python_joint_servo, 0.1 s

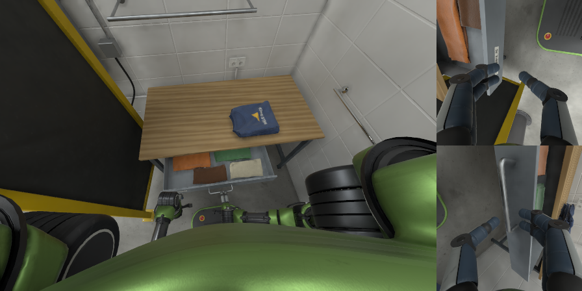R joints -80 -25 88 -12 -61 86, 235 -65 767, 77 -1 -64, 64 0 77, 32, tips 0 -25 145, 12 24 146, -12 24 146. L joints -10 -36 113 3 -95 10, 228 198 835, 37 0 -93, -93 1 -37, 32, tips 0 25 145, 12 -24 146, -12 -24 146. Torso joints 768. Base. Head -8 62. Camera 94 -9 1754, 46 -6 -88, -14 -99 0
right.servo_j([-1.396, -0.443, 1.535, -0.207, -1.071, 1.498])
right.gripper.move(0.032)
right.move_thumb(0.000, -0.025, 0.145)
right.move_index(0.012, 0.024, 0.146)
right.move_middle(-0.012, 0.024, 0.146)
left.servo_j([-0.181, -0.629, 1.969, 0.051, -1.658, 0.172])
left.gripper.move(0.032)
left.move_thumb(0.000, 0.025, 0.145)
left.move_index(0.012, -0.024, 0.146)
left.move_middle(-0.012, -0.024, 0.146)
torso.move(0.768)
base.move(0.000, 0.000, 0.000)
head.move(-0.138, 1.083)

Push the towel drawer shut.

right.servo_j([-1.376, -0.392, 1.412, -0.258, -0.992, 1.519])
left.gripper.move(0.033)
left.move_thumb(0.000, 0.025, 0.146)
left.move_index(0.012, -0.024, 0.147)
